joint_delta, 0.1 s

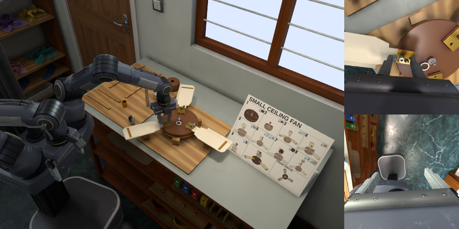R joints -4 7 15 90 -21 90 20, 395 -207 400, 0 0 -100, 0 -100 0, 110. L joints -22 57 -68 94 44 53 83, 477 361 108, 0 -1 -100, 70 72 0, 42. Torso joints 577. Base. Camera 948 -627 1201, -29 66 -69, 92 39 -1

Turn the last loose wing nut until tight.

L500503499499502503512460 B500500500
